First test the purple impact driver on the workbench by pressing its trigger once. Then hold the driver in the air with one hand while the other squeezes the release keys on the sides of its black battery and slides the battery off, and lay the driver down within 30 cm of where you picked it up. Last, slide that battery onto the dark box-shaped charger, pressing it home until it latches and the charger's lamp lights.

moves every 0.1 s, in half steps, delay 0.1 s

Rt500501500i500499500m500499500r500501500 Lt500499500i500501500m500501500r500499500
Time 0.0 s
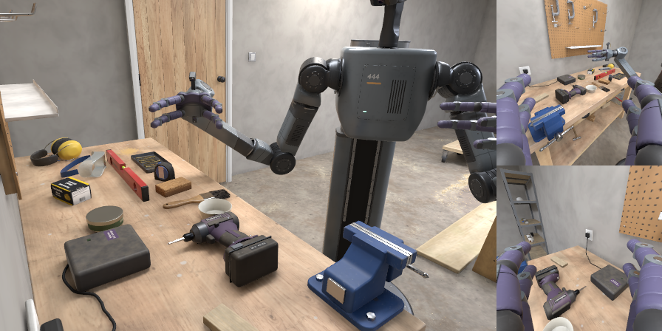C521 R460555478499507400400501501151t522413676i522587676m478587676r478413676e536618576 L619545433401507511511502599151t522588676i522412676m478412676r478588676e700611503

R504504496504498502500t500509500i500491500m500491500r500509500 L494500500504496498500t500491500i500509500m500509500r500491500
R509510489510496505500t500512500i500488500m500488500r500512500 L486502503508490497500t500488500i500512500m500512500r500488500
R517516483519494509500t500511500i500489500m500489500r500511500 L476502506514484495500t500489500i500511500m500511500r500489500
R522522478525492510500t500508499i500490499m500490499r500510499 L466502507519480492500t500492500i500511500m500511500r500489500
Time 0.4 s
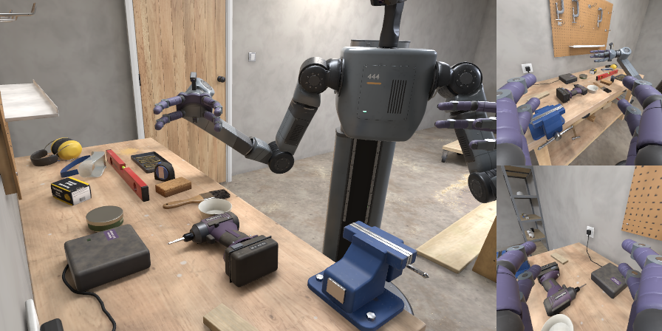C521 R462557475501515401400497498132t522424676i522575676m478575676r478425676e532616578 L616545433401509505504495600133t522576676i522424676m478424676r478576676e701612505

R524524474527490512500t500505500i500489500m500489500r500511500 L462504507521478492500t500495500i500511500m500511500r500489500
R526526470529490514500t500505500i500489500m500489500r500511500 L462504507521476492500t500495500i500511500m500511500r500489500
R526526470529490514500t500506500i500495500m500495500r500505500 L460502507523474490500t500494500i500511500m500511500r500489500
R528526470529490514500t500508500i500496500m500496500r500504500 L460504507523474490500t500493500i500511500m500511500r500489500
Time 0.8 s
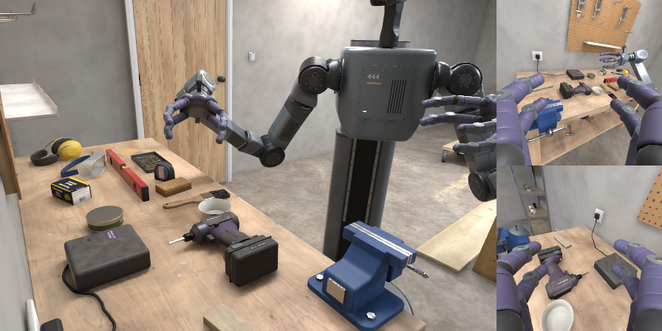C521 R467563470505533406401489490115t522430676i522564676m478564676r478436676e525612582 L608546434402515491488481597115t522570676i522435676m478435676r478565676e703612508

R526526470529490514500t500500501i500494500m500494500r500506500 L460504507523476490500t500492500i500510500m500510500r500490500e506494494
R526526470529490514500t500512501i500474499m500474499r500526499 L460504507523476490500t500492500i500505500m500505500r500496500e503494486
R526526470529488512500t500503500i500499500m500499500r500501500 L460502505521474490500t500491500i500504500m500504500r500496500
R528526470529488512500t500509499i500494500m500494500r500506500 L460502507523474490500t500495500i500501500m500501500r500499500
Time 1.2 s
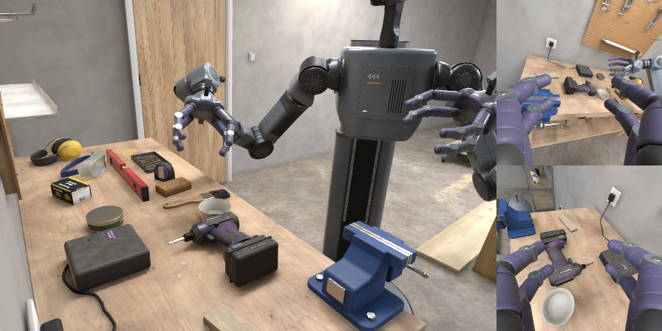C521 R474570463509556418404482478088t522441677i522548676m478548676r478452676e510603585 L598548435407527474465464587093t522558676i522446676m478446676r478555676e706610505

R528526470529490514500t500497499i500513500m500513500r500487500 L460502507523476492500t500494500i500516499m500516499r500484499
R528526470529490514500 L460502507523476492500t500499500i500501500m500501500r500499500
R528526468529490514500e440448477 L460502507523476490500t500498500i500502500m500502500r500497500e472482450
R526528468529490514500 L460502505523476490500t500499500i500493500m500493500r500507500e462482447
